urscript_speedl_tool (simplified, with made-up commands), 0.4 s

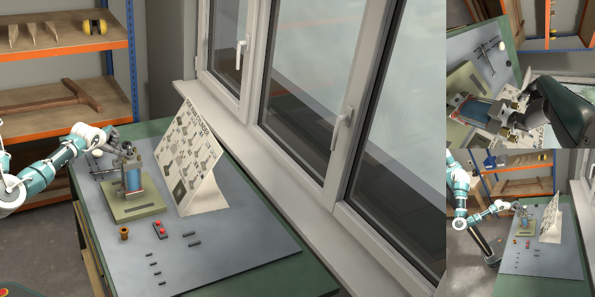R -315 913 1315, 62 73 31, -44 0 90, 12, tips 15 28 124, 15 66 125, 7 44 74, -10 40 66, -21 39 59. Base. Camera 1920, 3 56 83, 100 -6 0

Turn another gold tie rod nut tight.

speedl(in_tool([0.005, 0.001, 0.007, 0.00, 0.00, 0.00]), a=5)
rq_move(234)
set_thumb([0.001, 0.013, 0.000])
set_index([0.000, -0.010, 0.000])
set_middle([0.000, 0.000, 0.000])
set_ring([0.000, 0.000, 0.000])
set_little([0.000, 0.000, 0.000])
set_base([0.000, 0.000, 0.000])
